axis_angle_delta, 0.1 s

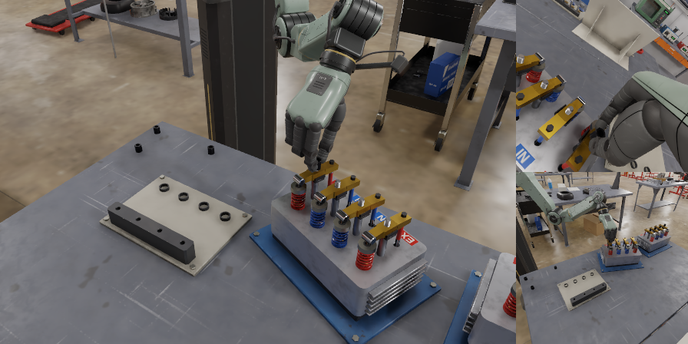R 655 -250 200, 2 -2 -100, 33 -94 3, 4, tips 19 39 149, 22 71 150, 8 54 85, -14 50 75. Base. Camera 1205 -687 703, -69 39 -61, 50 87 -1

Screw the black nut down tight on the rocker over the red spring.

position: 0.0 0.1 0.0; gripper: 1.0; thumb: 0.2 -0.5 0.0; index: -0.2 0.4 0.0; middle: 0.0 0.0 0.0; ring: 0.0 0.0 -0.1
base: 0.0 0.0 0.0
